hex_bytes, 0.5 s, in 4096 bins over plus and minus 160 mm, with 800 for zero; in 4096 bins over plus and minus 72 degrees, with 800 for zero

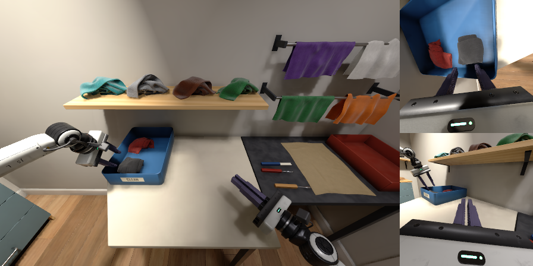R 136 444 287, -63 0 78, 77 7 63, 7. L -398 479 423, 2 90 44, -3 44 -90, 54. Base. Head 0 38. Camera 576, 0 61 79, 100 0 0

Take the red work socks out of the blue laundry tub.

800800800800800800EE98137E17577FD803809947800800800800800
